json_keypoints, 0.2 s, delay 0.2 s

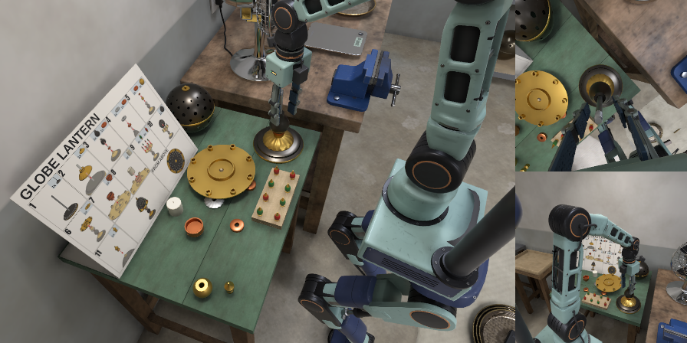R 412 -79 145, 2 0 -100, -34 -94 0, 52. Camera 136 575 799, 29 -54 -79, -88 -48 0
{"arm": {"points": [410.0, -78.7, 264.8, 424.3, -45.0, 145.0, 399.7, -113.1, 144.7]}}

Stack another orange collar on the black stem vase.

{"arm": {"points": [380.3, -5.0, 253.3, 391.7, 29.7, 133.4, 372.3, -40.0, 133.2]}}
